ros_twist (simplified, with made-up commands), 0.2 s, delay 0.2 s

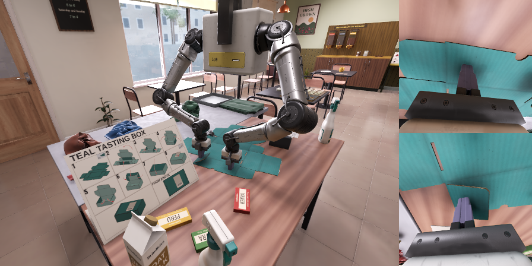R 250 -40 40, 0 0 -100, -19 98 0, 0. L 215 133 14, 0 0 -100, 17 -99 0, 0. Base. Camera 940 521 613, -69 -57 -44, -63 78 -3

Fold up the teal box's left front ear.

right_twist: {linear: {x: 0.002, y: -0.001, z: -0.017}, angular: {x: 0.00, y: 0.00, z: 0.00}}
right_gripper: {position: 0.000}
left_twist: {linear: {x: 0.000, y: 0.000, z: 0.000}, angular: {x: 0.00, y: 0.00, z: 0.00}}
left_gripper: {position: 0.000}
cmd_vel: {linear: {x: 0.000, y: 0.000}, angular: {z: 0.00}}
